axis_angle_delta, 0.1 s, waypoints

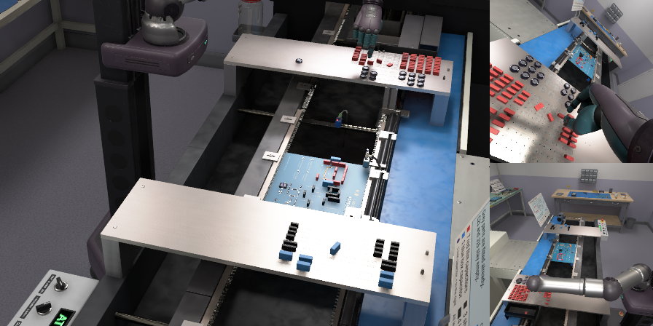R 669 110 285, 0 -2 -100, 0 -100 2, 1, tips 15 35 124, 16 58 125, 7 44 74, -10 40 66, -21 39 60. Base. Camera 823 -1840 1196, -22 79 -57, 96 27 1

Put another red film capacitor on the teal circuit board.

position: 0.0 0.0 -1.8; gripper: 0.3; thumb: 0.0 -0.1 0.0; index: 0.0 0.2 0.0; middle: 0.0 -0.1 -0.1; little: 0.0 0.0 0.0
base: 0.0 0.0 0.0
